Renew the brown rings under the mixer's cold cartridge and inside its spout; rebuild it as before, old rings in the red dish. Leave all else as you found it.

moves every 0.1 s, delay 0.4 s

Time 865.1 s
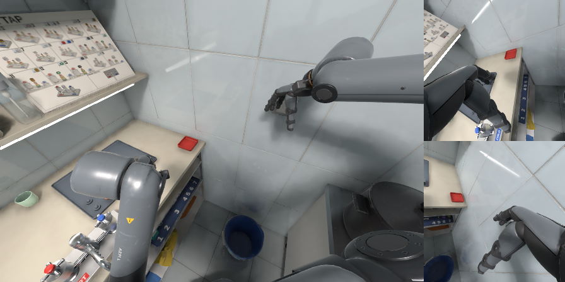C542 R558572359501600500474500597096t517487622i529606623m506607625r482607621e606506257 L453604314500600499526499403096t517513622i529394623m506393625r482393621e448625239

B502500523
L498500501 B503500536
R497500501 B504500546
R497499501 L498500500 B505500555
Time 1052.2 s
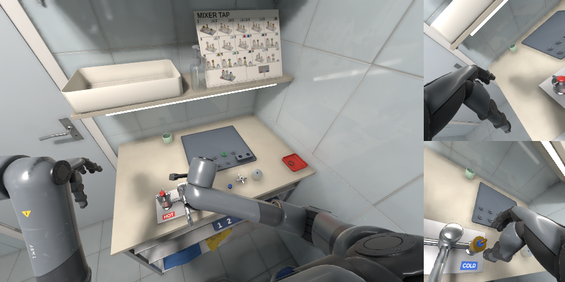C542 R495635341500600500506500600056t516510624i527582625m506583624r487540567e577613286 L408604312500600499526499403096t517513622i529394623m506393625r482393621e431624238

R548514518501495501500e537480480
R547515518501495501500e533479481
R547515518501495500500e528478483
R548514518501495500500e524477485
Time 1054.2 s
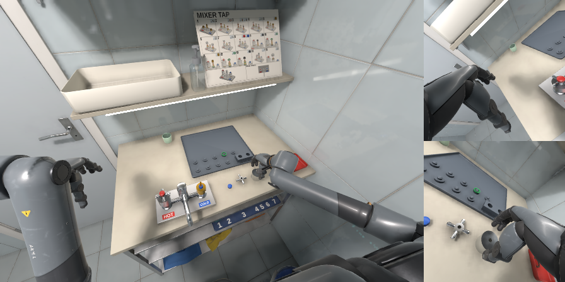C542 R559659365499600502483498599064t517507624i527588625m506587624r487540567e613592267 L408604312500600499526499403096t517513622i529394623m506393625r482393621e430624238

R500504500
R500502500
hold
hold
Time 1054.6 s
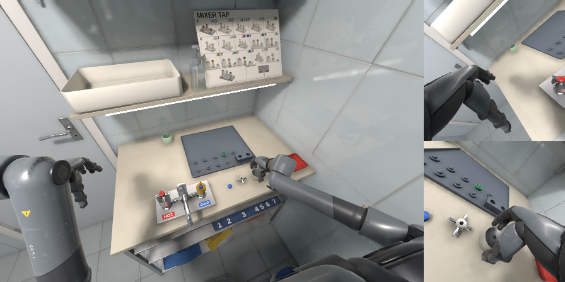C542 R559663365499600502483498599066t517506624i527588625m506588624r487540567e611594267 L408604312500600499526499403096t517513622i529394623m506393625r482393621e431624238

hold
hold
R501500500
hold
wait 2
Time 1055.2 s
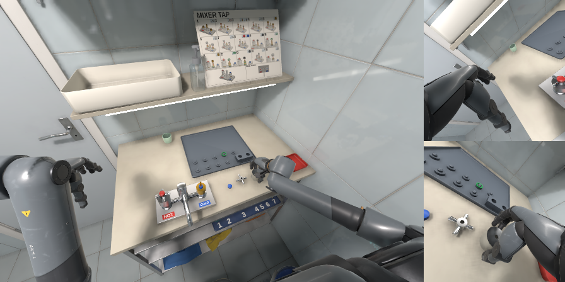C542 R559664365499600502483498599066t517506624i527588625m506588624r487540567e611594267 L408604312500600499526499403096t517513622i529394623m506393625r482393621e430624238

Rt500504500i500495500m500495500
hold
Rt500504500i500495500m500495500
Rt500504500i500495500m500495500
Ri500495500m500495500
Rt500504500i500495500m500495500
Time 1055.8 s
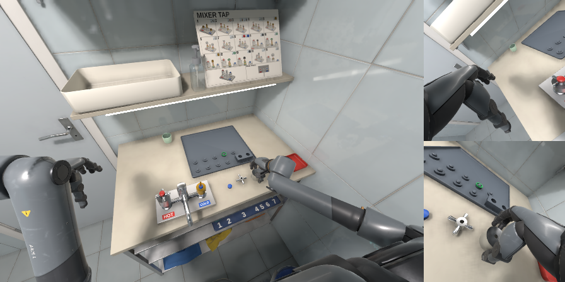C542 R559664365499600502483498599061t517507624i527585625m506585624r487540567e611594267 L408604312500600499526499403096t517513622i529394623m506393625r482393621e430624238

Rt500504500i500495500m500495500
Rt500504500i500495500m500495500
Rt499499500i500495500m500498500
Rt500507499i500497499m500497499
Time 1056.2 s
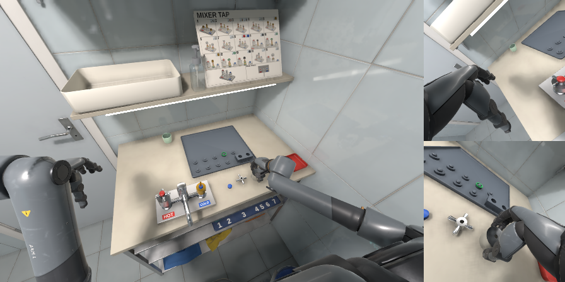C542 R559664365499600502483498599051t517512624i526579625m506579624r487540567e611594267 L408604312500600499526499403096t517513622i529394623m506393625r482393621e430624238

Rt501523496i499491498m500491497r500500498
Rt503537490i499485496m500485495r500500497
R500498500t504539488i499482496m500483494r500500497
R500496500t504539488i498480496m500480494r500500497
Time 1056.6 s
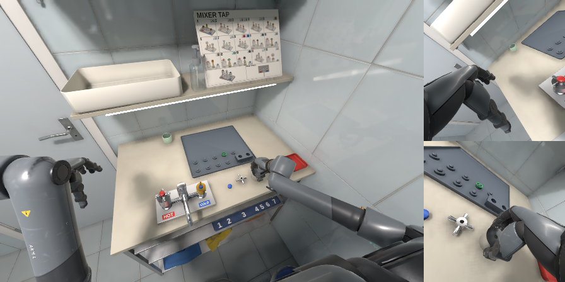C542 R559664365499600502483498599046t517512624i526575625m506576625r487540567e611594267 L408604312500600499526499403096t517513622i529394623m506393625r482393621e431624238

R500493499i498479495r500500497
R500492499t505538488r500500497
R498488499m500480493r500500497
R493481498500499500500
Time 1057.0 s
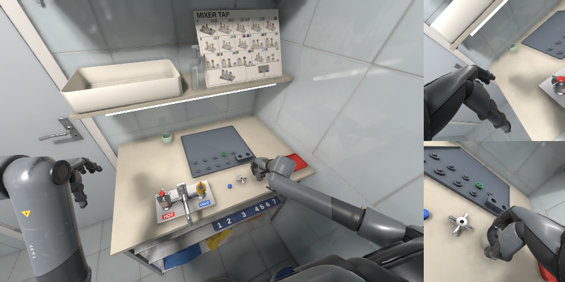C542 R559664365499600502483498599042t516517623i526575624m506575624r487540564e611594267 L408604312500600499526499403096t517513622i529394623m506393625r482393621e430624238

R486474495t505539488r500501497
R478468492500498500500e505488507
R472464491499496500500
R469462490499495500500r500501499
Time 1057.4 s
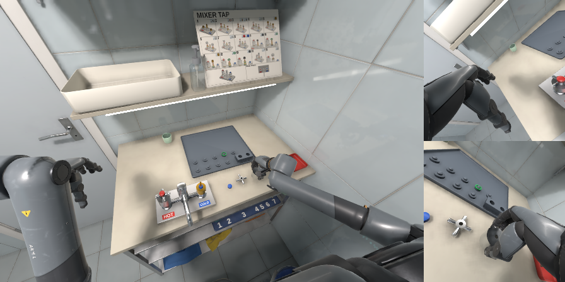C542 R558659364499600502483498599042t516516623i526574625m506575624r487540560e613591267 L408604312500600499526499403096t517513622i529394623m506393625r482393621e430624238

R466462488500495500500
R464463487500495500500
R461469485500495499500
R456479484500495499500
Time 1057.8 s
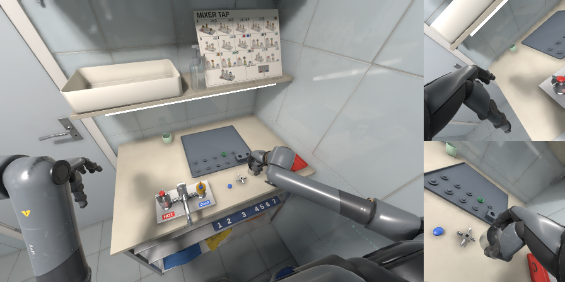C542 R548645361499600502479498598042t516516624i526574625m506575624r487541557e614587271 L408604312500600499526499403096t517513622i529394623m506393625r482393621e430624238

R453489483500495500500
R451496481499495501500
R451500480500495500500
R452502480500495500500t506539488r500501499
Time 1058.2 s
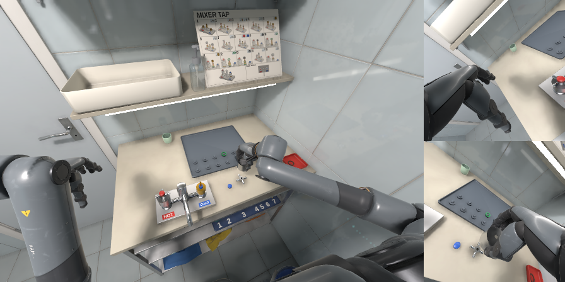C542 R531630356500600502472498596042t516516624i526574625m506575624r487542557e610588279 L408604312500600499526499403096t517513622i529394623m506393625r482393621e430624238

R454503480500495501500
R458503482500496501500
R465505484500497500500e474511513
R472507487e478508510
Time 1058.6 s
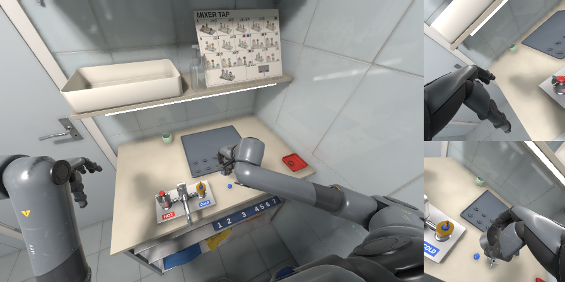C542 R510629347500600502465498594042t516516624i526574625m506575624r487542557e598597287 L408604312500600499526499403096t517513622i529394623m506393625r482393621e430624238

R481505491
R492502496
hold
R501500500
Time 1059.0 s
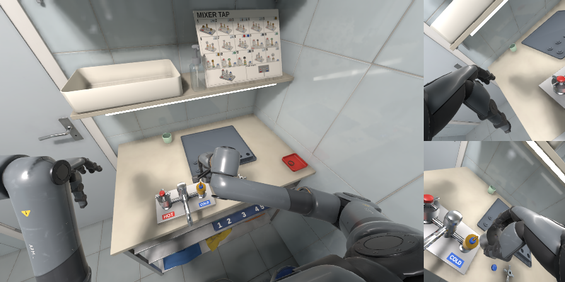C542 R493631340499600502460498592042t517516624i526574625m506574624r486543556e587603292 L408604312500600499526499403096t517513622i529394623m506393625r482393621e431624238

hold
hold
R500507501
R500514501
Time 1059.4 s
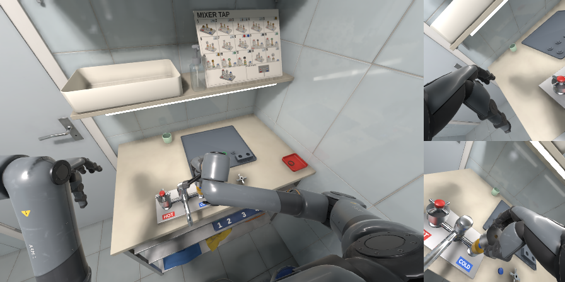C542 R489632338499600502460498592042t517516624i526574625m506574624r486543556e585604293 L408604312500600499526499403096t517513622i529394623m506393625r482393621e430624238

R500516500
R500515500
R500514500
R500513500
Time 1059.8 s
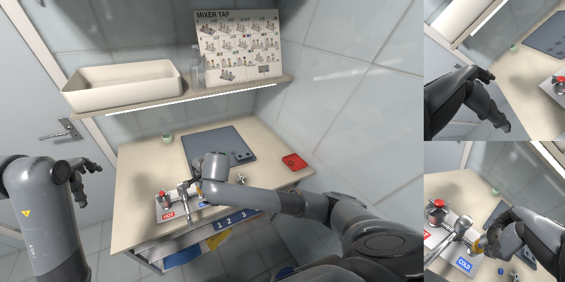C542 R489634339499600502460498592042t517516624i526574625m506574624r486543556e586605292 L408604312500600499526499403096t517513622i529394623m506393625r482393621e431624238

R500510500
R500506500
R500502501
hold
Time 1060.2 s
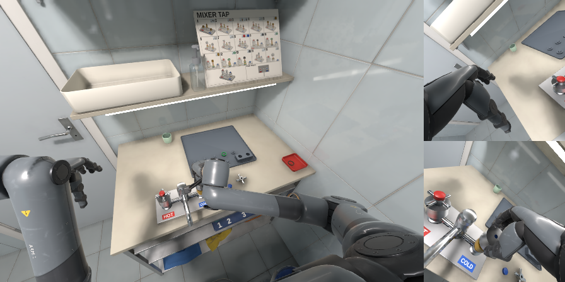C542 R489641339499600502460498592042t517516624i526574625m506574624r486543556e586606290 L408604312500600499526499403096t517513622i529394623m506393625r482393621e430624238

R499500500
R499500499
hold
R500500498
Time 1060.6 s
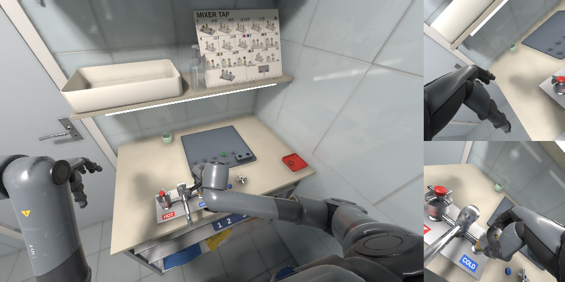C542 R489643339499600502460498592042t517516624i526574625m506574624r486543556e586606289 L408604312500600499526499403096t517513622i529394623m506393625r482393621e430624238

R501500498
R502500499
R502500501
R501500502
